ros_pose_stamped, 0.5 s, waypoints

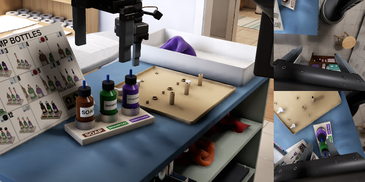R 516 -135 200, 1 0 -100, -83 55 -1, 45. L 388 360 405, 0 0 -100, -91 42 0, 110. Base. Camera 80 1046 650, 30 -86 -40, -94 -34 3
right_pose: {position: {x: 0.5155, y: -0.1349, z: 0.1998}, orientation: {x: -0.472, y: 0.882, z: -0.002, w: 0.004}}
right_gripper: {position: 0.0453}
left_pose: {position: {x: 0.3884, y: 0.3598, z: 0.4047}, orientation: {x: -0.537, y: 0.843, z: -0.001, w: 0.002}}
left_gripper: {position: 0.1100}
base: {forward: 0.0000, left: 0.0000, turn_left: 0.000}

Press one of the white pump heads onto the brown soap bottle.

right_pose: {position: {x: 0.5758, y: -0.2326, z: 0.1535}, orientation: {x: -0.202, y: 0.979, z: -0.001, w: 0.002}}
left_pose: {position: {x: 0.3889, y: 0.3589, z: 0.4046}, orientation: {x: -0.537, y: 0.843, z: -0.001, w: 0.002}}
